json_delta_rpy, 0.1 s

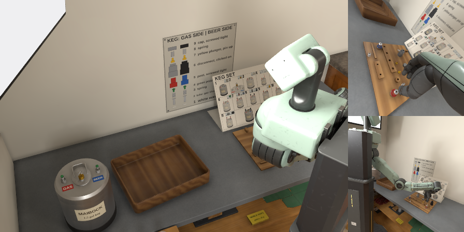R 189 -617 871, 1 0 -100, 98 19 1, 34, tips 20 29 149, 31 83 150, 8 82 150, -13 49 80. Base. Camera -234 819 2115, 51 -58 -64, -76 -64 -3

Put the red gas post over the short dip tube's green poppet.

{"arm": {"position": {"x": -6.2, "y": -3.5, "z": -9.1}}}
